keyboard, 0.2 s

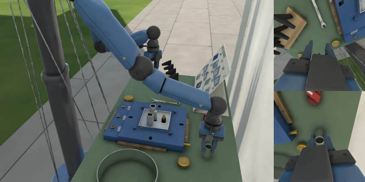R 293 721 702, 0 100 0, 97 0 -24, 31. L 82 586 1187, 0 100 0, -80 0 -60, 44. Base. Camera 768, -1 52 85, 100 1 0

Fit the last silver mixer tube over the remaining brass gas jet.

R> a2 r16 w3 e1 x13
